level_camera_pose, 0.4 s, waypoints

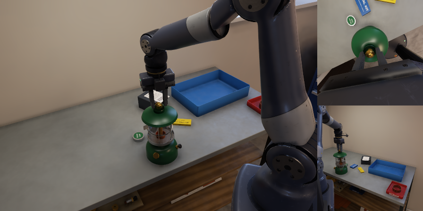R -25 456 673, 0 100 0, 97 0 25, 34. Base. Camera 710, -3 57 82, 100 6 0
R494614418500600500597500525034 B500500500

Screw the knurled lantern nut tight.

R494614418500600500585499552000
